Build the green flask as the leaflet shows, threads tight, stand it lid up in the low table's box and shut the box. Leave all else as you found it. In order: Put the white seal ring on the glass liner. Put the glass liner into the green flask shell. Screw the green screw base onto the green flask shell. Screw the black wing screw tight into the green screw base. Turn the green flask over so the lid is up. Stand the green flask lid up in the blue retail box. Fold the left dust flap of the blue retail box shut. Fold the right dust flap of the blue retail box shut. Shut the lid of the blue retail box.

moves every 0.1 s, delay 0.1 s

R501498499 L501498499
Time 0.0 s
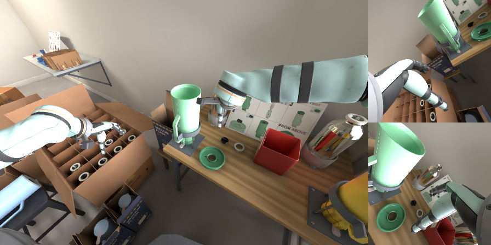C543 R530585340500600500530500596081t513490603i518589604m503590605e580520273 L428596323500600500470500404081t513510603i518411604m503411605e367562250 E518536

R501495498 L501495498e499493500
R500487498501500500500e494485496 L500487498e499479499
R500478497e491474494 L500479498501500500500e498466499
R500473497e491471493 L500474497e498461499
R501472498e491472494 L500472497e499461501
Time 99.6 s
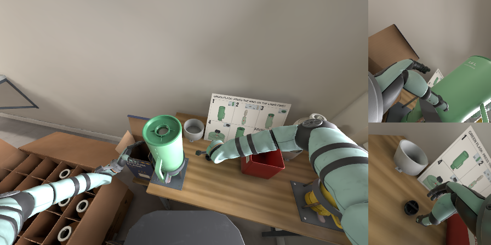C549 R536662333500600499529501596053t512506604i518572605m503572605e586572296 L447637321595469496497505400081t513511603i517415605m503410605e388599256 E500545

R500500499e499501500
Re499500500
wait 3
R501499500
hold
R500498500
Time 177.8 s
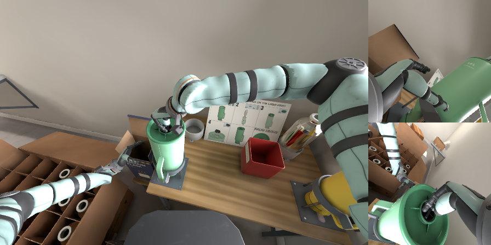C549 R479592317498600499411499545000t495545597i516525595m503550606e574537303 L447637321595469495497505400081t513511603i517415605m503410605e388599256 E500545

hold
Rt519524487i500499499m502482491
Rt519517493i501505503m502486493
Rt515501502i501517508m501495497
Rt516481508i501522509m500504499
Rt515476509i501523507m498506499
Rt518474509m498507500
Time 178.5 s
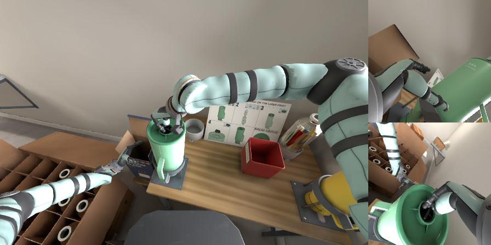C549 R479592317499600499411499546000t496544597i517541603m505547605e574537303 L447637321595469496497505400081t513511603i517415605m503410605e388599256 E500545

Rt521476508m498507500
Rt523477508i501509503m498506501
Rt526479506i501510503
Rt529479505i501511503m498505501
R501501500t531480505i501511503m498505501
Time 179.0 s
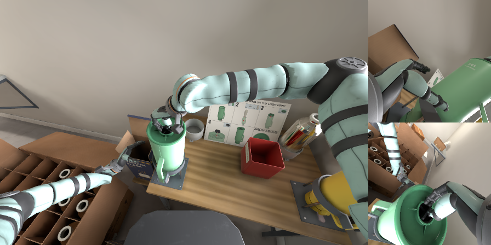C549 R479592317499600499411500545005t498532600i517547603m504551605e574537304 L447637321595469495497505400081t513511603i517415605m503410605e388599256 E500545

R502500500501502500500t532480504i501512503m498506501
R502499501501503499500t528485505i501510503m498504501
R502495501501500499500t517499503i500503501m499500500
R502490501501494500500t515507501i500499500m499498499
R503489501500482500500t513514498i499494498m499495498
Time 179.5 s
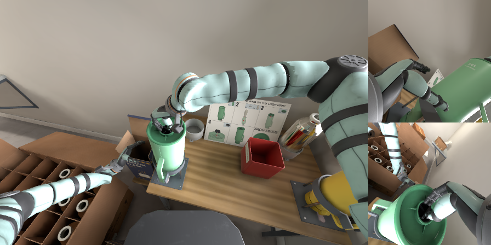C549 R480591317501600500409501542015t501524603i518550605m505553606e574536303 L447637321595469496497505400081t513511603i517415605m503410605e388599256 E500545

R503491500500470500500t512513498i500495499
R503495499500460500500t504497501i500505501m499501500
R502498499500453500500
R501500499500452500500
R500500499500456501500m500501501
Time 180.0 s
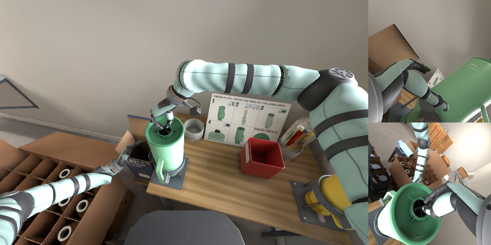C549 R480588318501600500403501474010t513529604i518551605m503551605e570546305 L447637321595469496497505400081t513511603i517415605m503410605e388599256 E500545

R500499498500466500500
R501499498500478500500
R502498498500489500500
hold
hold
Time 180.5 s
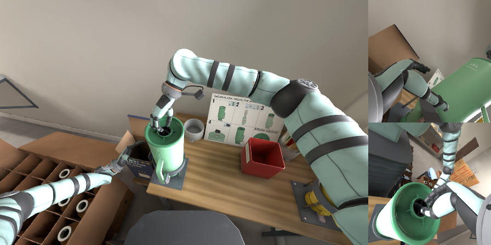C549 R481588317500600500425500434013t513527604i518552605m503552605e563549305 L447637320595469496497505400081t513511603i517415605m503410605e388599256 E500545

hold
hold
hold
R501499498500494500500
R501500498500486500500
R500500499500480500500
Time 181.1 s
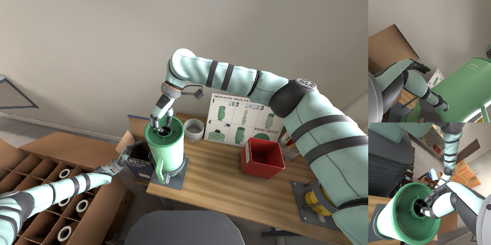C549 R481589317500600500430501429013t513527604i518552605m503552605e560550306 L447637321595469495497505400081t513511603i517415605m503410605e388599256 E500545

R500501498499476500500
R500504498500479500500
R500507498500486500500
R501508498
R502506498
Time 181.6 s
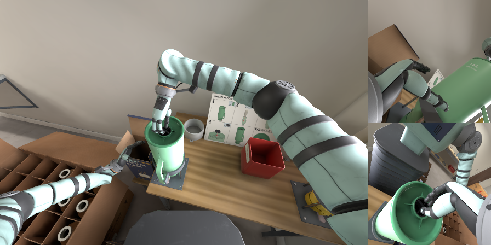C549 R480591317500600500457500410013t513527604i518552605m503552605e552551305 L447637320595469496497505400081t513511603i517415605m503410605e388599256 E500545

R502502499501500500500
hold
Rm500501500
Rt500499501
Rt500501501i500498500m500497500
Rt500503500i500496500m500495500
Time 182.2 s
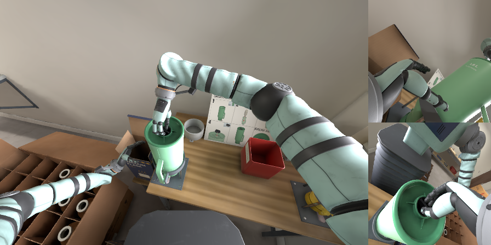C549 R480592317500600500458500409012t513527604i518552605m503552605e551551305 L447637321595469495497505400081t513511603i517415605m503410605e388599256 E500545

Rt500504500
Rt500505500i500496500m500495500
Ri500496500m500495500
Rt500505500i500501500m500499500
Rt500507500
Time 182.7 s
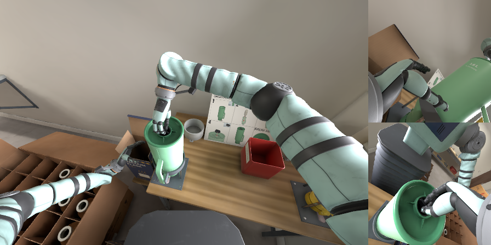C549 R480592317500600500458500409006t512529605i518549605m503546606e551551305 L447637321595469495497505400081t513511603i517415605m503410605e388599256 E500545

Rt500506499i500498500m500498499
Rt502517493i499488496m500493497
Rt504530484i499479491m501488494
Rt506537476i498475486m501485492
hold
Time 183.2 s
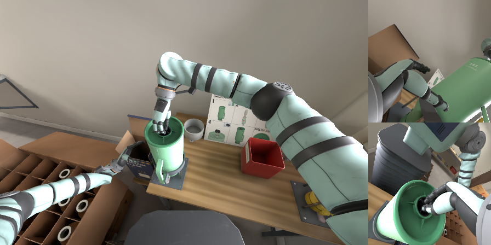C549 R480592317500600500458501409000t513533604i517547605m503545605e551551305 L447637321595469495497505400081t513511603i517415605m503410605e388599256 E500545

Rt505535478
Ri498476486
Rm500486492
R501501499500501500500
R501501499500508500500
R501501498500517500500
R501501498500529500500
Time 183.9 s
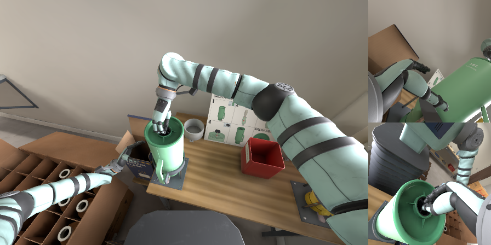C549 R480592317500600500451500413000t513534604i518546605m504545605e552552305 L447637321595469495497505400081t513511603i517415605m503410605e388599256 E500545

R502501499500538500500
R502501499500540500500i498479488m500484491
R501501499500538500500e530493497
R500501500500533501500t510535478i498482490m500481489
R500501500500529501500
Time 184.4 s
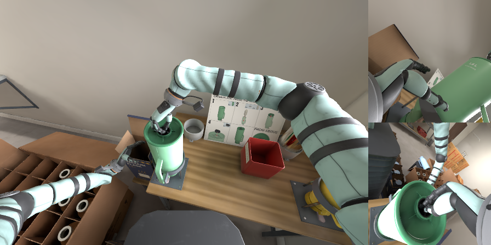C549 R480593317501600500407501462000t506534604i517541603m505549606e567551305 L447637321595469495497505400081t513511603i517415605m503410605e388599256 E500545

R501501500500528500500t514536478i499487493m500478488
R501501500500529500500t517536477i499490494
R501501500500529500500i499494496m500477486
R501501500500528500500t521536477i500498498m500478487
R502501501500527499500t517535479i499493495m499479490
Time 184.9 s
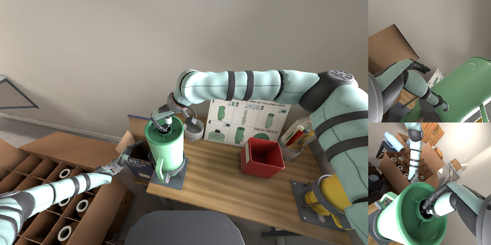C549 R480593317500600500402500518000t499535602i516530597m505551607e575541304 L447637321595469495497505400081t513511603i517415605m503410605e388599256 E500545

R501501501500525499500i500495497
R501503500500520499500t517527483
R502502500500513499500
R502502500501507499500
hold
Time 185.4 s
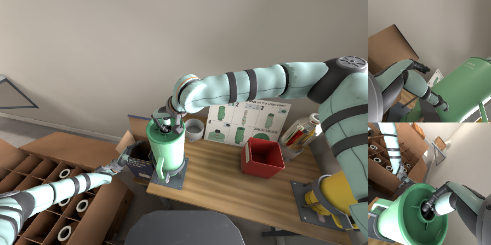C549 R480592318500600500411500546000t498545597i516525594m506549607e574536304 L447637321595469495497505400081t513511603i517415605m503410605e388599256 E500545

R502502499500501500500t519523486
hold
R501499499500500500500
hold
R501499500
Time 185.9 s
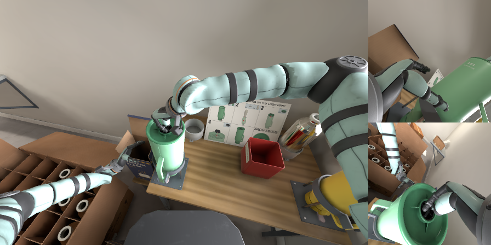C549 R480592317499600500411500546000t497547596i516525594m506548607e574536303 L447637321595469495497505400081t513511603i517415605m503410605e388599256 E500545

hold
hold
R501499499500500500500
hold
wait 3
Rt517519489i500501501m499483491
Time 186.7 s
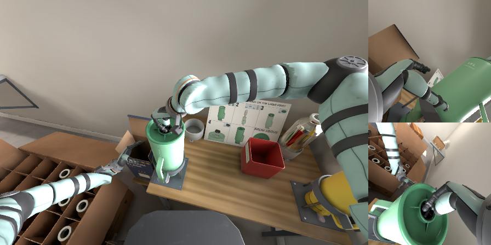C549 R479592317499600499411500546000t497547596i516525594m506548607e574536303 L447637321595469496497505400081t513511603i517415605m503410605e388599256 E500545

Rt514507498i501511506m498490494
Rt514488506i501523510m498502498
Rt513479508i501523509m500507499
Rt515476508i501520505m500508499
R502499499t517476508i501515504m499509500
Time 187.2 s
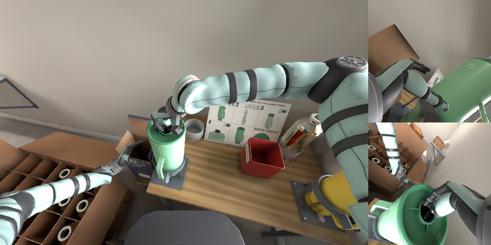C549 R479592317499600500411500546000t496540598i517543603m504549605e574536303 L447637321595469495497505400081t513511603i517415605m503410605e388599256 E500545

Rt520477507i501514503m499508500
Rt522478505i501513502m499507500
Rt524479505i501513502m499507500
Rt527481504i501513502m498506501
Rt526489503i500510502m497506501
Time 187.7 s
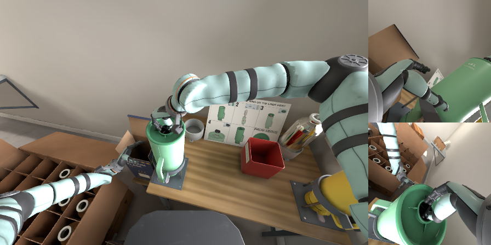C549 R479591317500600500411500545016t500525601i518551604m505555604e574535304 L447637321595469495497505400081t513511603i517415605m503410605e388599256 E500545

Rt516503502i500501501m498501501
R501502500t514513499i500495499m498498500
R502501501500503500500t514521495i500490497m498495499
R502499501500502499500t514521494i499490496
R502494500500499500500t514517496i499495498
R502490499500493501500t513511498i500502501m498493499
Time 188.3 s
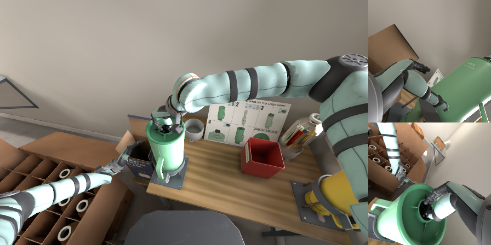C549 R480591317500600500411500545008t500530601i517542601m505558605e574535303 L447637321595469495497505400081t513511603i517415605m503410605e388599256 E500545

R503488498500483503500t513505500i501506503m498493499
R503491497500471503500t507489503i501512504m499499500
R503497497501461504500t502487504
R503499498500457504500
R502500499499458502500
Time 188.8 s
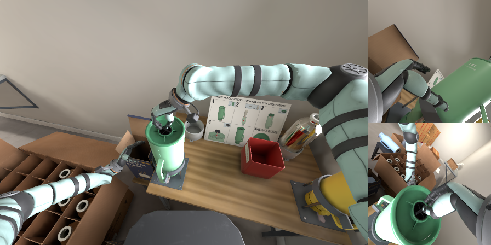C549 R480588317496600500400496504012t512529603i518552605m503554605e577542303 L447637321595469496497505400081t513511603i517415605m503410605e388599256 E500545

R501499499500464502500
R501499499500474501500
R501499498500484500500
hold
hold
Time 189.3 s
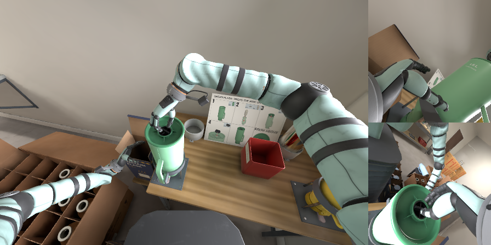C549 R481588316494600496415493448018t512524604i518554605m503555605e569551305 L447637320595469496497505400081t513511603i517415605m503410605e388599256 E500545

hold
hold
Ri500512500
Ri500517501
Ri500518500
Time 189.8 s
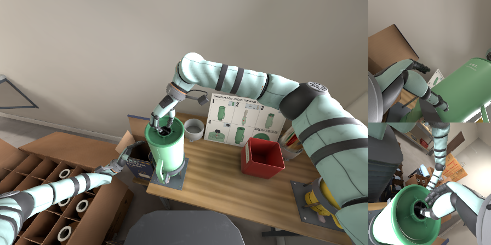C549 R481588317494600496415493448019t512524604i518556605m503555605e569551305 L447637320595469496497505400081t513511603i517415605m503410605e388599256 E500545

Ri500513500
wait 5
Rt501502500m500498500
hold
hold
Rt500501500
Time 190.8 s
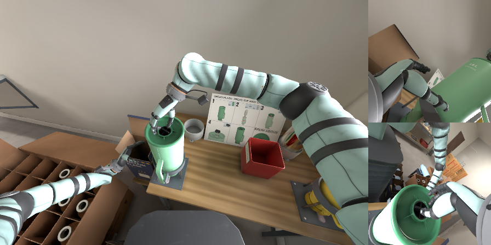C549 R481588317494600496415493448026t513526604i518576606m503553605e569551305 L447637321595469496497505400081t513511603i517415605m503410605e388599256 E500545

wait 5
R502501499501500499500
R502504499501499498500
R501507499502499498500
R501508499502500498500
R501506498
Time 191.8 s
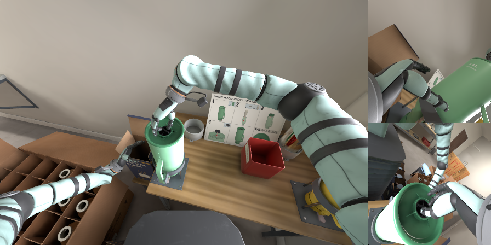C549 R481591317498600498415497447026t513526604i518576606m503553605e568551305 L447637321595469496497505400081t513511603i517415605m503410605e388599256 E500545

R501503498
hold
R502499499
hold
hold
R501498499500502500500
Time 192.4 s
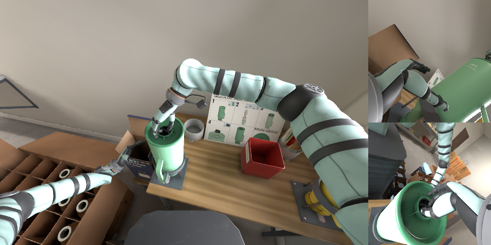C549 R481593317498600499415497447026t513526604i518576606m503553605e568552305 L447637321595469496497505400081t513511603i517415605m503410605e388599256 E500545

R501498499500505500500
R501499499500509500500
R501499498500512500500
R501498498500514500500
R500498499500516500500
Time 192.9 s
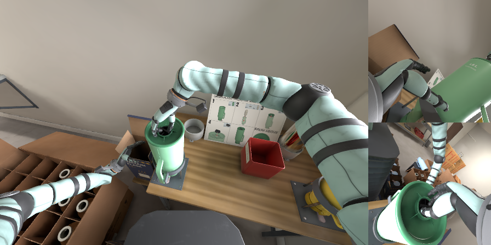C549 R481593316498600499407498464026t513526604i518576606m503553605e572551304 L447637320595469495497505400081t513511603i517415605m503410605e388599256 E500545

R500498499500516500500m500499501
R501499498501515500500m500498501
R501499499500515501500t501502500
R500499499500516501500t502504499m500496499
R500499499500515500500t503506499m500495498
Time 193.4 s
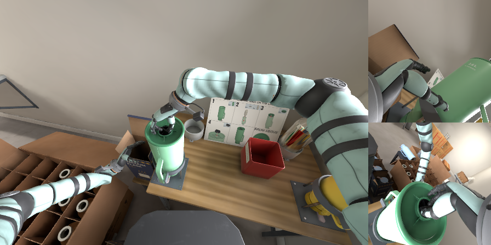C549 R481592317497600500400497493029t510524605i518576606m504554606e576546304 L447637321595469495497505400081t513511603i517415605m503410605e388599256 E500545

R501499499500514500500t505509498m500494497
R501499499500511500500t507511497m500493496
R501499500500507500500
R501499500500504500500
Rt507503500m499497499
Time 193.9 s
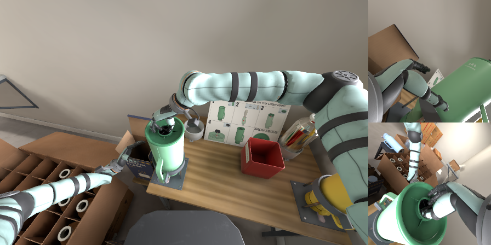C549 R481593317497600500400497509029t507524604i518576606m505555606e577543303 L447637321595469495497505400081t513511603i517415605m503410605e388599256 E500545

Rt510505500m498494498
Rt512508500m497492498
Rt514511498m497490497
Rt516515496m498488496
Rt519515496m500488494
hold
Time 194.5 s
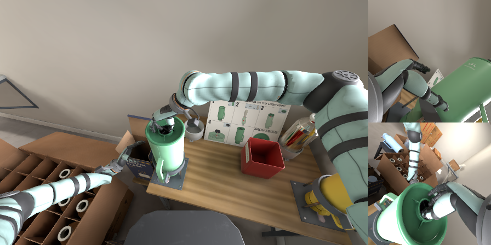C549 R481592317497600500400497509030t506523605i518576606m502554606e577543303 L447637321595469495497505400081t513511603i517415605m503410605e388599256 E500545

hold
R501499499501504500500
R501499499501507500500
R501499500500510500500
R501499500500512500500
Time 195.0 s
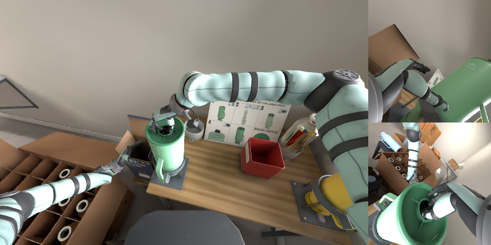C549 R480592316497600500401497514030t506522605i518576606m503554606e577542303 L447637321595469495497505400081t513511603i517415605m503410605e388599256 E500545

R501499500501513500500
R501499500501513500500
R501499501500511499500t519505500m500498499
R502499501500508499500t523510498m500496498
Rt527515496m499494497
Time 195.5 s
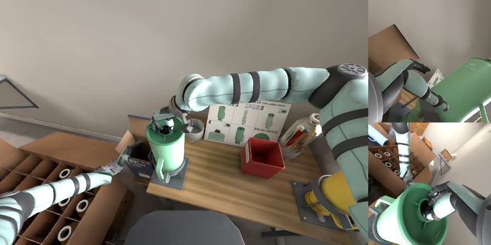C549 R480592317498600500405498531031t502522604i518576606m505554606e577539303 L447637321595469495497505400081t513511603i517415605m503410605e388599256 E500545

Rt528516495m497492496
Rt527518494m497489495
Rt527519494m497486494
R500499500500502500500
R501499500501496500500
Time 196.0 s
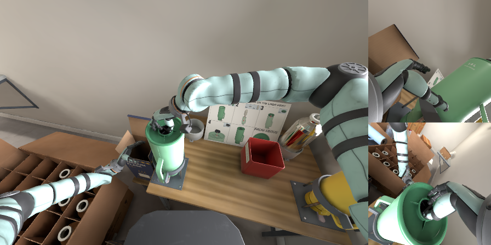C549 R480592316497600500405497531030t503523604i518576606m505556606e577539303 L447637321595469495497505400081t513511603i517415605m503410605e388599256 E500545

R502499500501488500500
R502499501500480499500
R502498501500475499500
R502495500501475500500
R501490499501479500500
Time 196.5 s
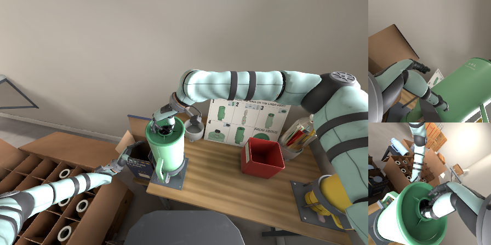C549 R481592317498600499400498495029t511525605i518576606m503554606e576544303 L447637321595469496497505400081t513511603i517415605m503410605e388599256 E500545

R500481499501488500500t513501500m501497499
R500474499t512501499m502495499
R501476497501500500500m502494498
R502481497m501494498
R502492499t501500500m500500499
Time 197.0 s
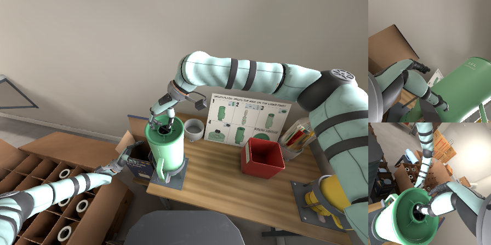C549 R481583316498600500402498478025t526526604i518576606m504549605e574543304 L447637320595469495497505400081t513511603i517415605m503410605e388599256 E500545

Rm499503501
Rt499499501
hold
hold
R504495499498503502500t488490500i500487500m500512500
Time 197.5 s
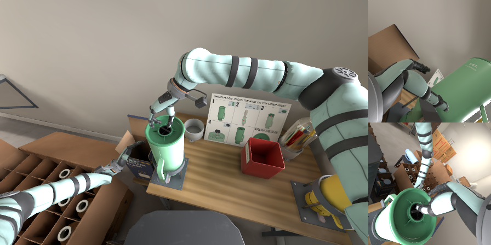C549 R481583316498600500402498479026t525525605i518576606m503552605e574542303 L447637320595469496497505400081t513511603i517415605m503410605e388599256 E500545

R507491501495507504500t487484500i500493500m500516500
R511488502492512507500t489480499i500500499m500520500 L502498499
R515487503489518510500t495480499i500512500m500520500
R519489504485522513500t499481499i500516500m500520500
R521492505483525516500t500483499i500513500m500518500
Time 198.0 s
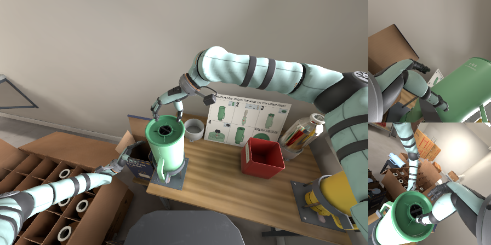C549 R486578318484598487401484503060t513503605i518577606m503575606e583543301 L447637320595469496497505400081t513511603i517415605m503410605e388599256 E500545

R522497505484526517500i500509498
R522503503484525518500 L501499498
R521508502485524519500
R520510502486524520500e530514476 L501498499
R519512501487522519500e525507478 L501498499
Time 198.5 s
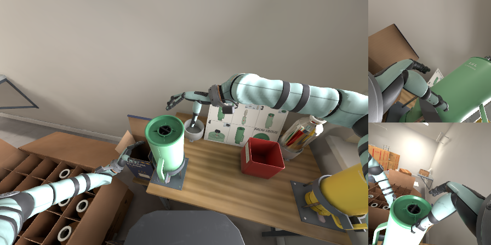C549 R496578320444579477425463555081t513490603i518585605m503590606e603551290 L447637320595469495497505400081t513511603i517415605m503410605e388599256 E500545

R517514499489519519500e517487484
R515515498490518520500e509479492
R516518500489519520500
R516523497489517523500
R517529498488517526500 L501498499
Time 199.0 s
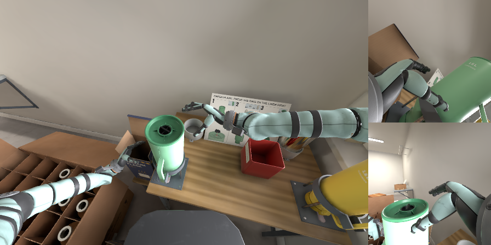C549 R504586321413547489467458584081t513490603i518585605m503590605e613548282 L447637320595469496497505400081t513511603i517415605m503410605e388599256 E500545

R516536496488515529500
R515542494487513530500e495563482
R512548493486509530500e487558485 L501499499
R509553492486504530500e480555488
R506550492487500526500 L500499499
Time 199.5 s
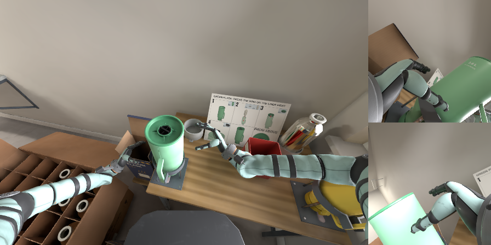C549 R512611319401489506508478597081t513490603i518585605m503590605e610584272 L448637320595469495497505400081t513511603i517415605m503410605e388599256 E500545

R503544492488498521500 L501499499
R495536494491497515500 L508498498
R488527496494497509500 L513498498
R491514498497499504500 L509499499
R497504499
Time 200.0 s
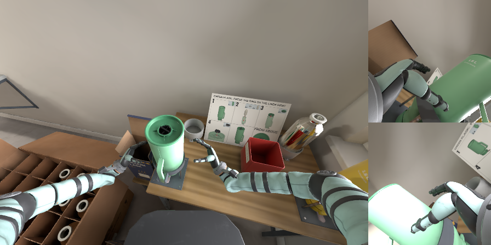C549 R510627317406465504507495600081t513490603i518585605m503590605e600598270 L451637320595469496497505400081t513511603i517415605m503410605e388600256 E500545

L501498499
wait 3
R500498500 L500499499
hold
R500499500 L500499498
hold
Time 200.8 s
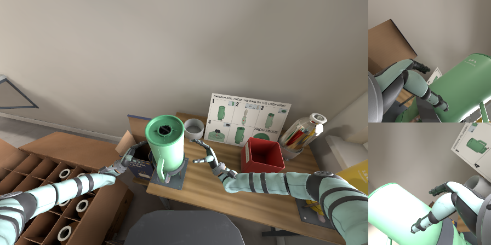C549 R510628317406466505507495600081t513490603i518585605m503590605e598599270 L451637320595469496497505400081t513511603i517415605m503410605e389600256 E500545

hold
hold
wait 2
R490506500 L511498499
R479513500 L521498498
R477514500 L524499498
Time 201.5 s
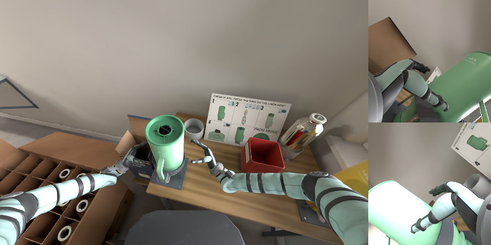C549 R505631317406465505507495600081t513490603i518585605m503590605e593603271 L456637320595469495497505400081t513511603i517415605m503410605e390601256 E500545

R478512500 L523499498
R481509500 L520499498
R484506500 L517499498
R486504500 L515498498
R488502500 L513498498
